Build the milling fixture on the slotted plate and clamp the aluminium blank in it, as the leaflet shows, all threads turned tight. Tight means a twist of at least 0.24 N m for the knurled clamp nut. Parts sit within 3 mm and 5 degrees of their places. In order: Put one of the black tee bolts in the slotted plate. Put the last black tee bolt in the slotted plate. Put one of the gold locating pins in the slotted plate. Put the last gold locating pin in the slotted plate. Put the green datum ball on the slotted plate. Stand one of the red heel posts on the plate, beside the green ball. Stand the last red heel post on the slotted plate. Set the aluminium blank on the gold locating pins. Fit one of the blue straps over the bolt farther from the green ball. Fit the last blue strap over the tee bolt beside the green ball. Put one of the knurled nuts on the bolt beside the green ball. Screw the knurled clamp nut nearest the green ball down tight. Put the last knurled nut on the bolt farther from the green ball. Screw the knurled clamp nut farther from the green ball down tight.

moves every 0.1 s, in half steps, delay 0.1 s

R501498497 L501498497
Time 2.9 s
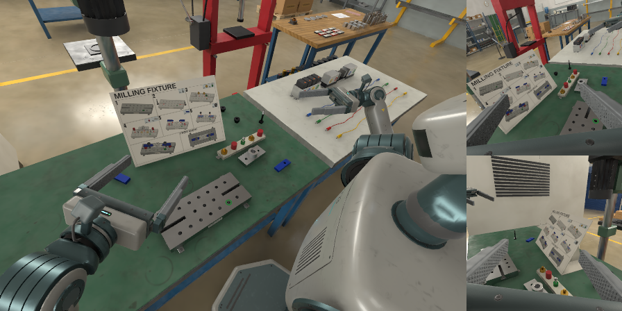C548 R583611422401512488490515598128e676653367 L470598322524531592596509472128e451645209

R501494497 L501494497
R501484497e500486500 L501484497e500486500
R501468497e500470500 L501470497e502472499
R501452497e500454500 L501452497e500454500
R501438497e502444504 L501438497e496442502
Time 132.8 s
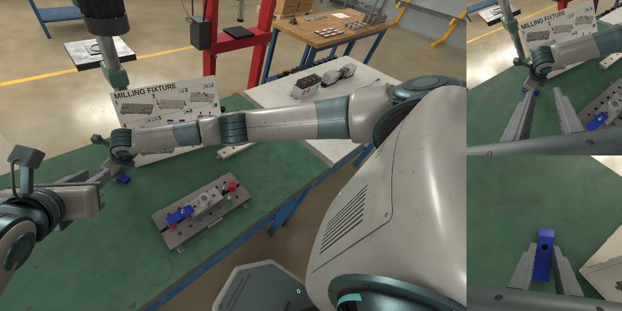C548 R407681372462591516539500592028e517605371 L437603320491562578599500512035e444578184

R540444495501490502500
R570438490498480501500
R602440486498472501500
R620442482500466500500
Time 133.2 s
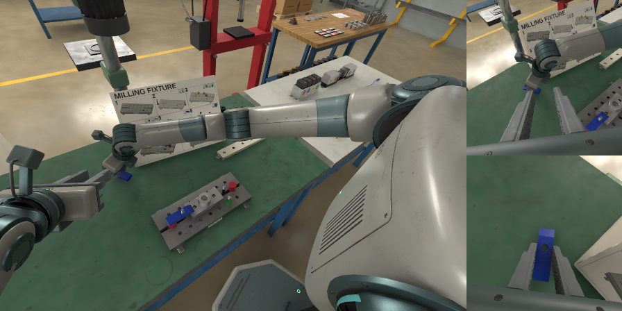C548 R413673371460590514533500594028e526607383 L436603320491561578599499512035e444578184

R632446481499462498500
R638450478499460498500
R639454477499460498500
R641458477499460498500
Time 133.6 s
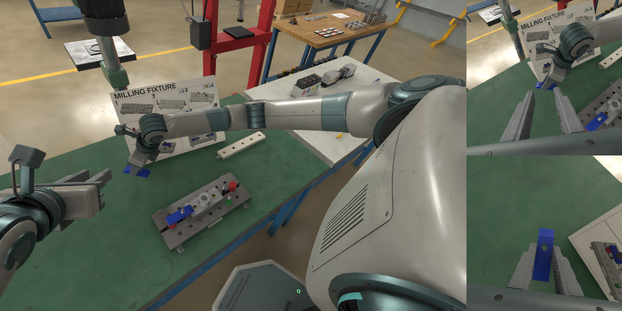C548 R434664368457590506513500599028e543610400 L437603320491561578599500512035e445578184

R644462478499460498500
R644464478499460498500
R644466478499460498500
R644468478499458498500
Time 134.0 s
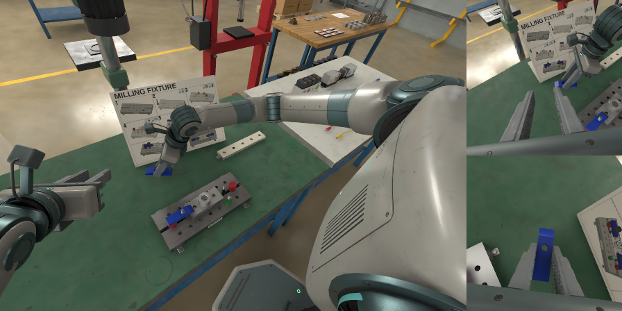C548 R456658365457590497491499600028e559609412 L437603320491561578599500512035e445578183

R644470478499458498500
R646472477499458498500
R646476477499458498500
R646480477499458498500
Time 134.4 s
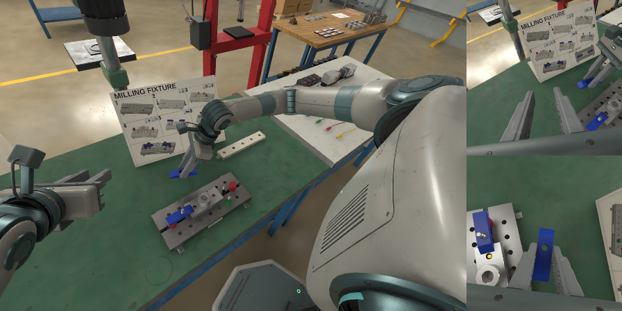C548 R479654361460591487468499595028e576605421 L437603320491561578599500512035e445578184

R642484478499460498500
R634490480499462498500
R617500481499468498500
R596510484500472500500e574476517
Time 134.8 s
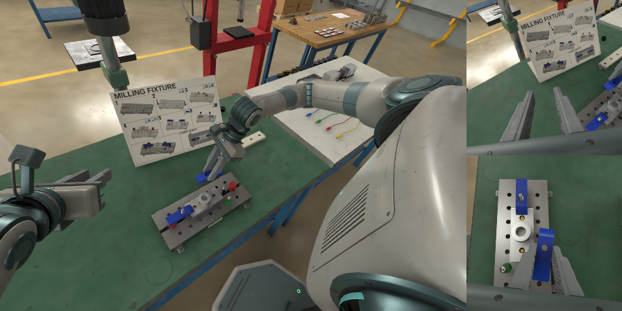C548 R502652358464591479448499585028e593601426 L437603320491561578599500512035e444578184

R569522488500480500500e555486510
R543528493500488500500
R522522496
R510512498
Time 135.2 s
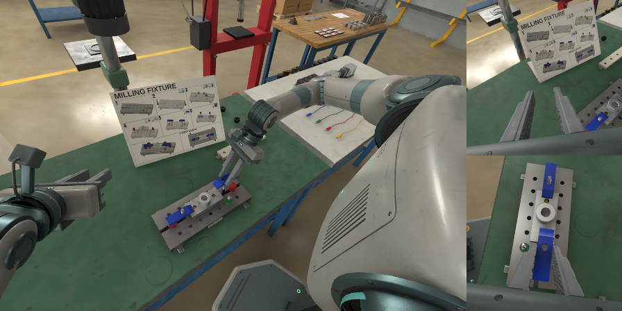C548 R512655356466591475439499579028e600599427 L437603320491562578599500512035e444578184

hold
hold
hold
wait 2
R500498500
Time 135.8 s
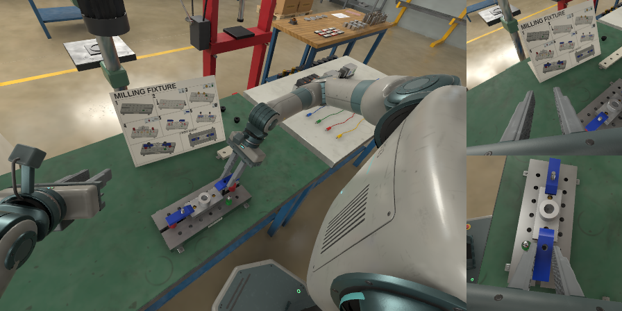C548 R513657356467591475439500579028e601600427 L437603320491562578599500512035e444578184

R499500498
hold
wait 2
R502500499
R502504499500498500500
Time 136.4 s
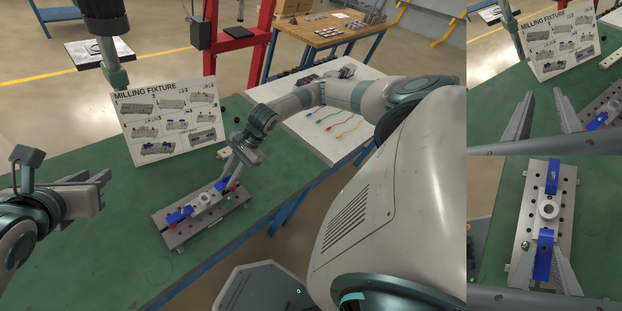C548 R512657356467591475439500579028e600600427 L437603320491562578599500512035e444578184

R502506499
R504508498
R504508498
R504508498
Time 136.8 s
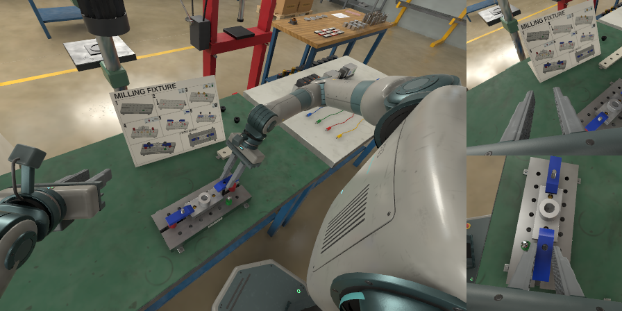C548 R513659356467591474438500579028e601600427 L437603320491562578599500512035e444578184

hold
R502502499
hold
R502498499
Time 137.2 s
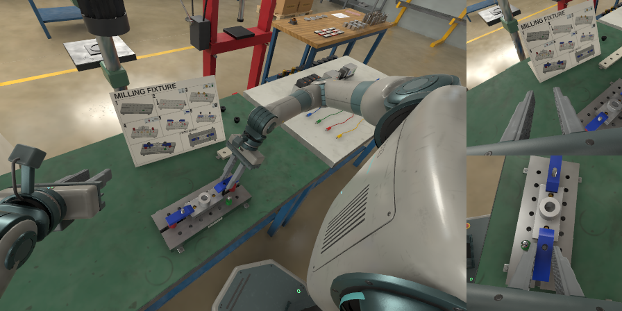C548 R513660356467591474438500579028e601601427 L437603320491562578599500512035e444578184

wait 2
R502508499
R502522499
R502532499
R503534501
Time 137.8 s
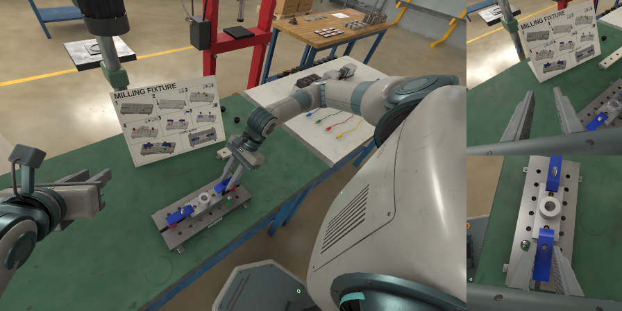C548 R513662356467591474438500579028e601602426 L437603320491562578599500512035e444578184

R503524501
R502514499500500500510
R502504499500500500507
hold
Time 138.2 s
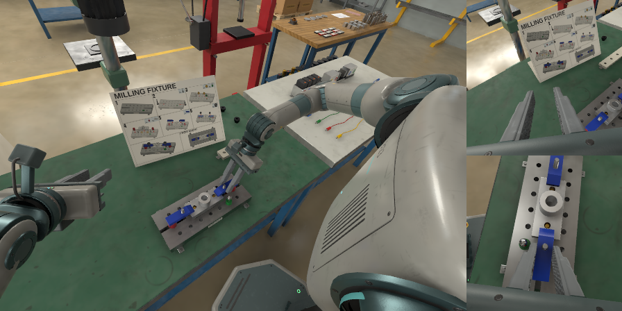C548 R512666356467591474438500579037e602604425 L437603320491562578599500512035e444578184

hold
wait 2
R502480499
R504462505500502500500
R513448529499506503500
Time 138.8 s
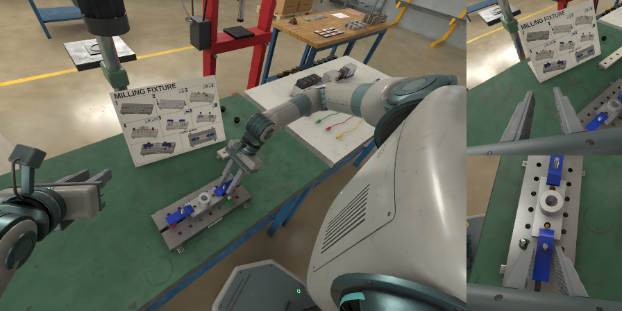C548 R512665356467591474438500579035e602603426 L437603320491562578599500512035e444578184

R525450559496512506504
R536462593495516509500
R545476616493522510500e621410523
R546486633493524510500
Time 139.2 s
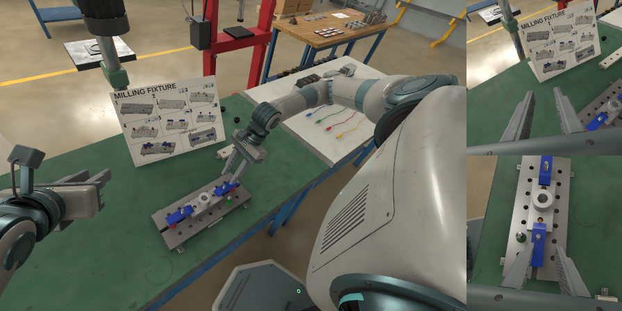C548 R516658366463589475444500583039e616592430 L437603320491562578599500512035e444578184

R540492640492526512504
R536498644495526513500
R531500644495526513500
R524502648495528513500
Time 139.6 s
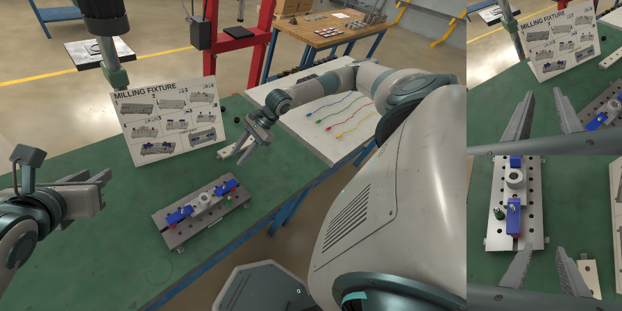C548 R523657389454586477456500590043e634578430 L437603320491562578599500512035e445578184

R520502649495528513504
R514504650497528512500
R510506650498528514500
R501506649498528514500
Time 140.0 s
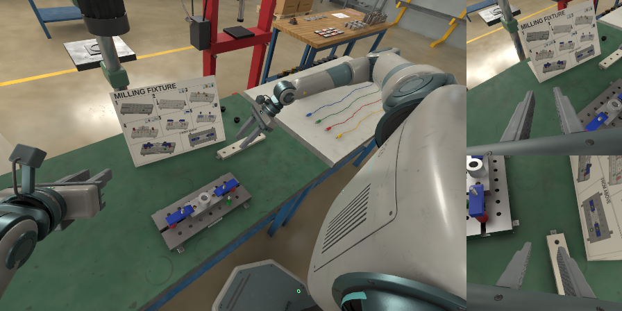C548 R525658413445582482470501595047e642570429 L437603320491562578599500512035e444578184

R496508649498528514504
R491508652500528513500
R485510650500528513500
R479510651500528515500
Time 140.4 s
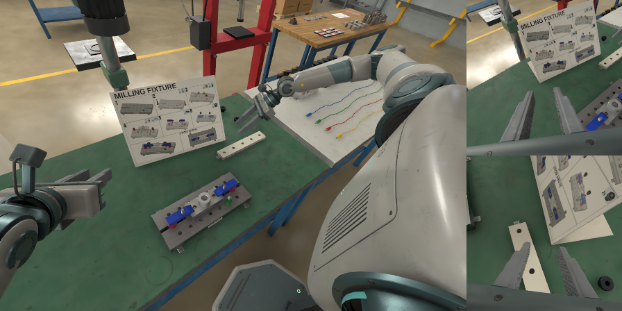C548 R524659438437577490485501599051e642571429 L437603320490562578599500512035e444578184

R474510649500528515504
R469512647502528514500
R465512644501528513500e445552505
R462512637501526513500
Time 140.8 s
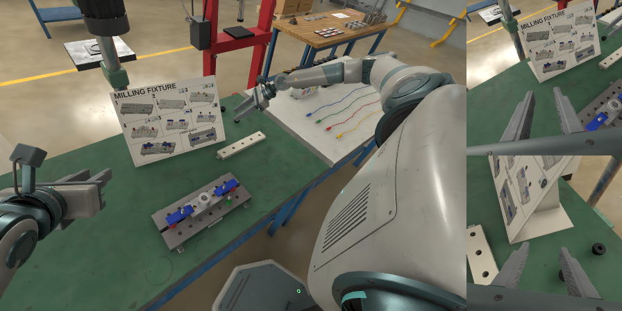C548 R520661463430571500500500600055e636578430 L437603320490562578599500512035e444578184

R459512627503524512503
R462512608502520510500
R466512588503518507500
R472510568503514505500
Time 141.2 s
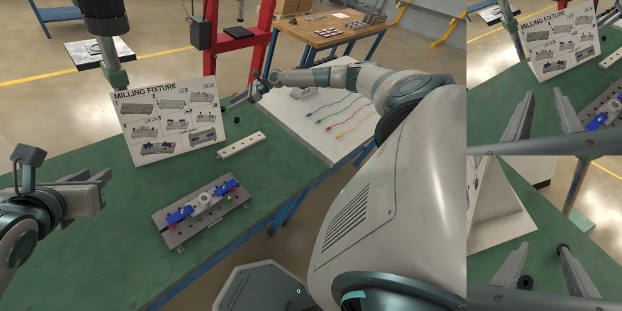C548 R513664484426566509513501599058e626587430 L437603320490562578599500512035e444578184

R477510550503510505500
R486508531
R492502512501504502500
hold
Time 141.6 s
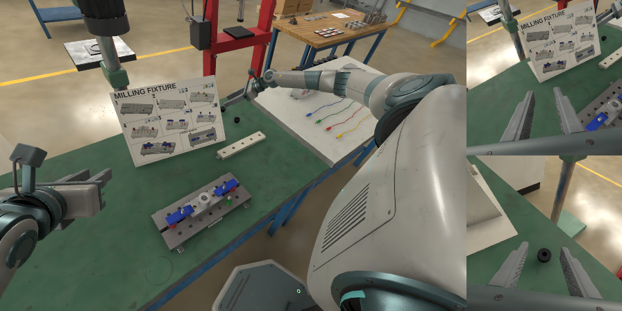C548 R510666492425564514518500598058e620591429 L437603320490562578599500512035e444578184

hold
hold
hold
hold
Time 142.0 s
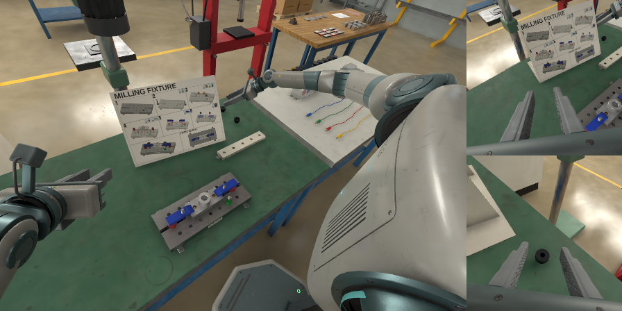C548 R509666492425564514519500598058e620591429 L437603320490562578599500512035e445578184

hold
R498496496
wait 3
R493512499500500500495
R486530502502500499488
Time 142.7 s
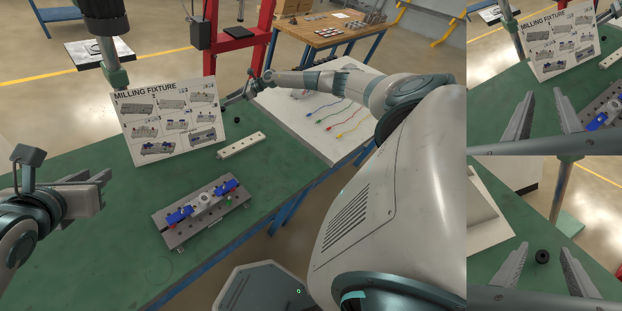C548 R509666492425564514519500598058e619591429 L437603320490562578599500512035e444578184

R479548503
R478554504503500501494
R478552501
R485542500
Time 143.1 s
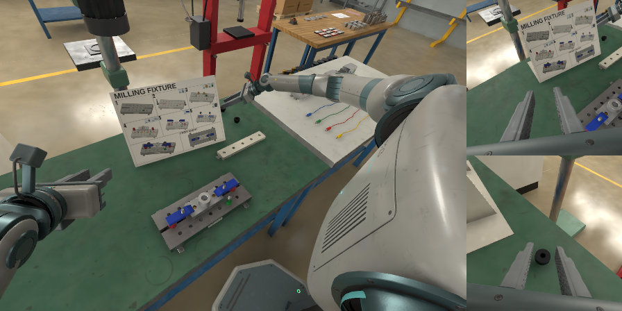C548 R506673493425564515519500598040e612598427 L437603320490562578599500512035e444578184

R493526499500500500500
R499512498
hold
R502500499
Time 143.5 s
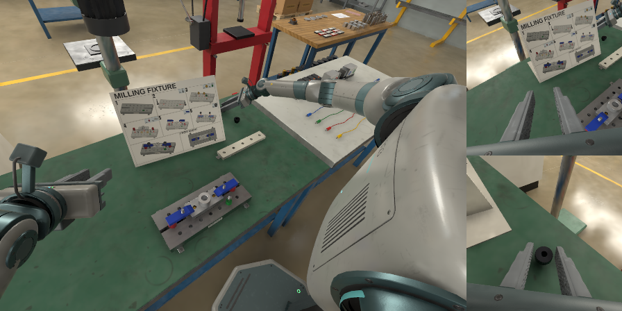C548 R504678493425564514519500598040e609601426 L437603320490562578599500512035e444578184

hold
R501498497500502500460
R501496497
hold
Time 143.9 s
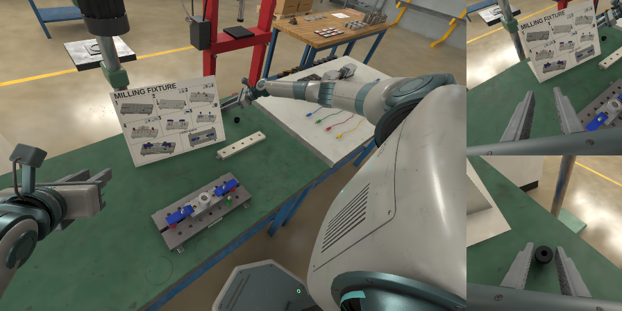C548 R504678493425564515519500598031e609601426 L437603320490562578599500512035e444578184

hold
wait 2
R503478497500498500500
R505460491
R514444467500494500500
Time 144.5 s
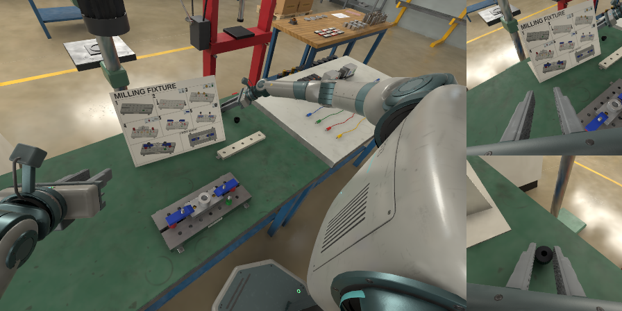C548 R504677493425564515519500598031e611599427 L437603320491562578599500512035e444578184

R526440437500488500500
R539440407500484500500
R546446384500480500500
R544452372498476501500
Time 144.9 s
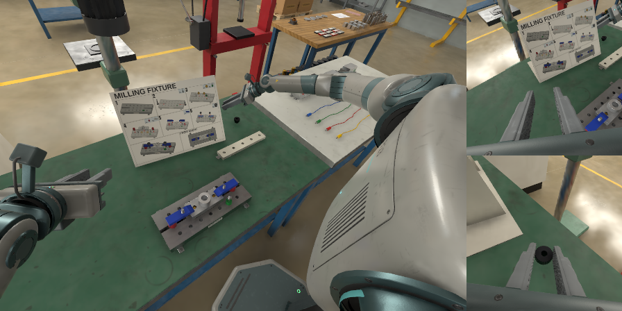C548 R509668483424564511514499599031e625590429 L437603320491562578599500512035e445578184

R543458364498474501500
R538462359498474501500
R536464358498474501500
R532468355498474501500
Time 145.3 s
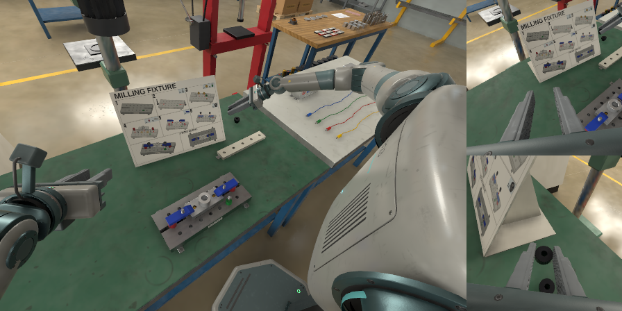C548 R515662462423564501501499600031e638580428 L437603320491562578599500512035e444578184

R528470355498474501500
R522472353500474500500
R518472353500474500500
R514474353500474500500
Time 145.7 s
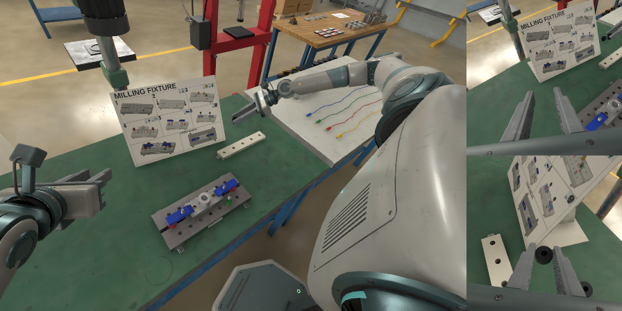C548 R520657439424564490487499599031e644572428 L437603320491562578599500512035e444578184

R509476353498472501500
R503476353498472501500
R497478351498474501500
R493480351500474500500
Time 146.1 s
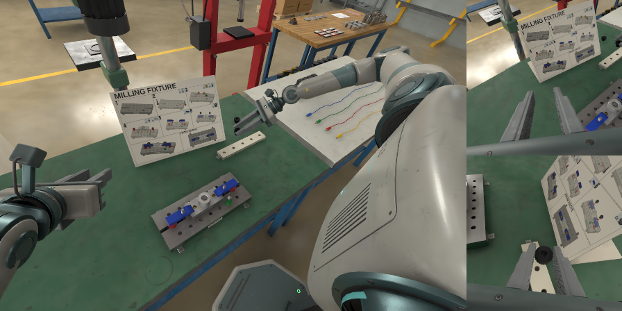C548 R521654416426564479472500596031e646570427 L437603320490562578599500512035e444578184

R489482351500474500500
R483484354500474500500
R479486355498474501500e462550504
R475488355498474501500e453560504
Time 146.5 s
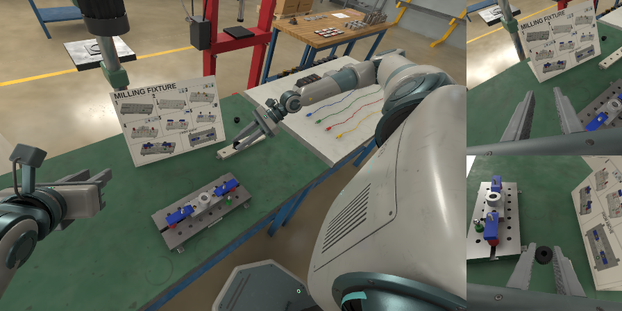C548 R519651392430565469459500591031e643575428 L437603320490562578599500512035e444578184

R470490359500476500500
R468492365500476500500
R467498376500478500500
R469502395500482500500
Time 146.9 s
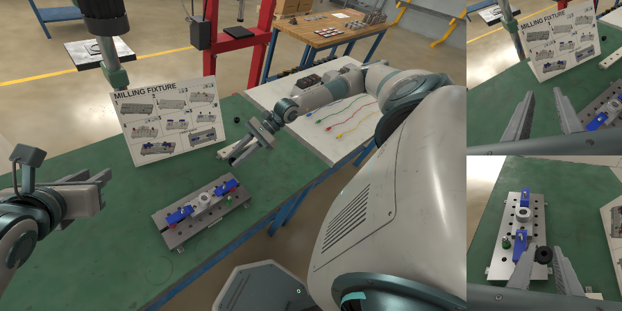C548 R515650369435564459446500584031e633587427 L437603320490562578599500512035e444578184

R475508412500486500500
R481516436500490500500
R489522457498492501500
R494518477
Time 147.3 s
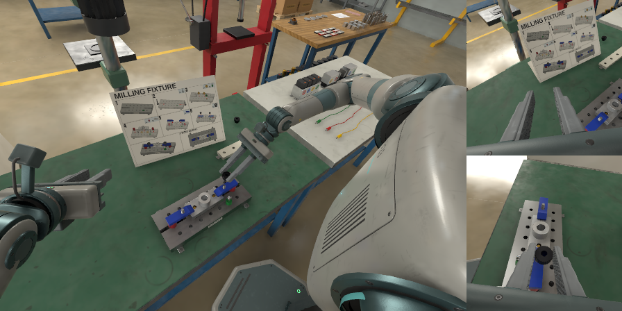C548 R510652356439564454440500580031e626597425 L437603320491562578599500512035e444578184

hold
hold
hold
hold
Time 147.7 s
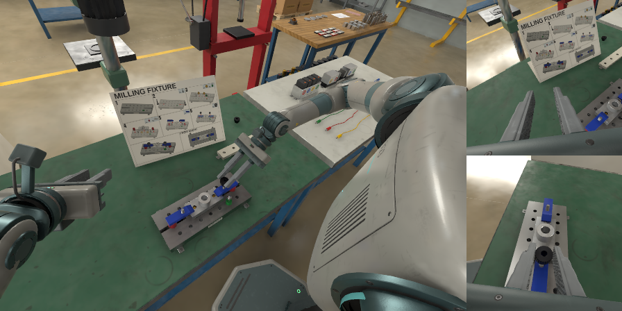C548 R509654354439564453439500579031e625599425 L437603320491562578599500512035e444578184

hold
hold
R504498500
hold
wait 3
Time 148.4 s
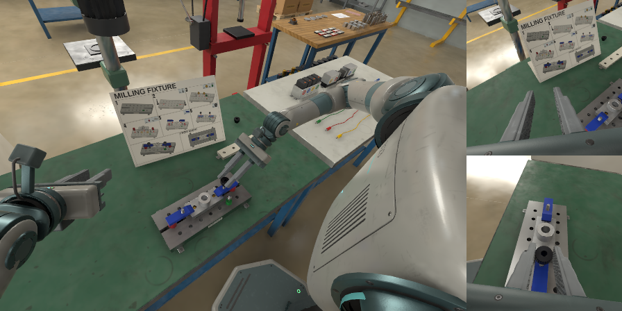C548 R510654354439564453439500579031e625598425 L437603320490562578599500512035e444578184

R501502497
R501506497503500501500
R501508497
R502508499
R502510499
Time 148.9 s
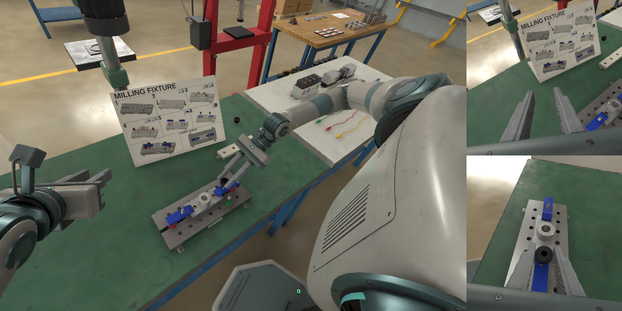C548 R510655354439564453439499579031e625599424 L437603320491562578599500512035e444578184

R502510499
hold
hold
hold
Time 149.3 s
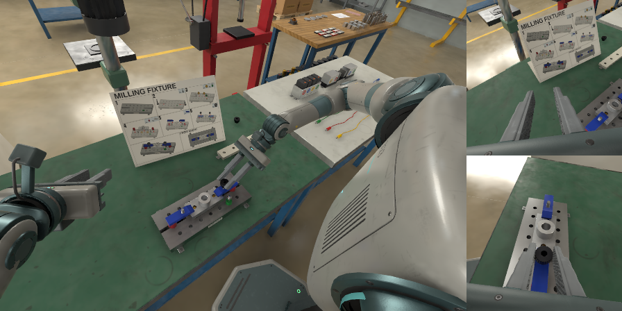C548 R510657354439564453439499579031e625600424 L437603320491562578599500512035e444578184

hold
R502506499
R502514499e494502501
Re493502499
R502508499500500500511
hold
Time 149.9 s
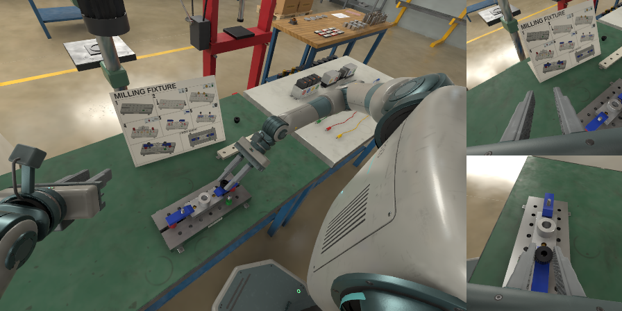C548 R510659354439564453439500579032e625600424 L437603320491562578599500512035e444578184

hold
hold
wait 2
R501498497506500493500
R501498497510500484500
